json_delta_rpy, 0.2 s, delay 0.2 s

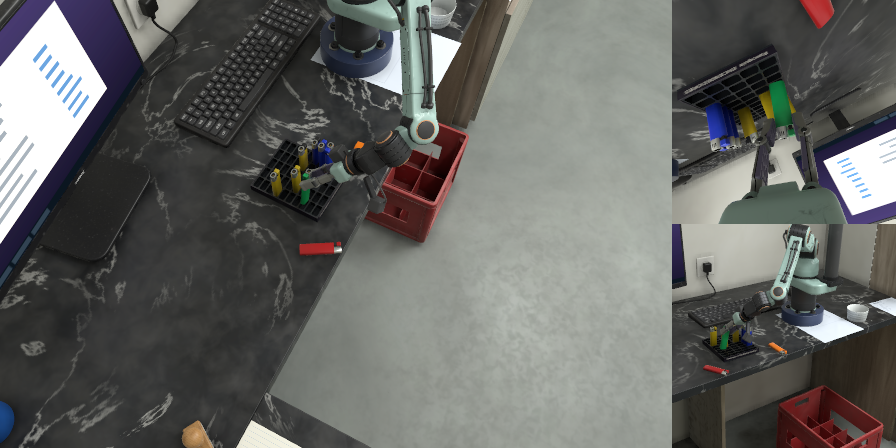R 417 107 99, 15 -68 -72, 97 -3 23, 22. Camera 905 399 991, -42 -21 -88, -45 89 0

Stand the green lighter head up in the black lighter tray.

{"arm": {"position": {"x": -0.4, "y": -0.2, "z": -0.3}, "grip": 0.02}}
